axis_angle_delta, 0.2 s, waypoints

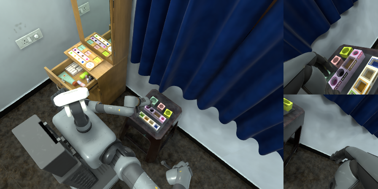R 338 -469 132, 0 0 -100, 97 -25 0, 96, tips 17 -13 122, 29 106 123, 6 107 125, -18 107 121. L 490 -42 174, 11 -5 -99, -95 27 -12, 45, tips 17 -16 124, 26 -77 124, 6 -78 125, -13 -40 67. Base. Camera -47 -330 1365, 43 28 -86, 68 -72 11

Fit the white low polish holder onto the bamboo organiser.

left position: -0.8 -2.6 -1.9; rotation: 0.07 0.11 0.99 8.0; gripper: 4.6; thumb: 0.0 0.0 0.0; index: 0.0 0.0 0.0; middle: 0.0 0.0 0.0; ring: 0.0 0.0 0.0
base: 0.0 0.0 0.0
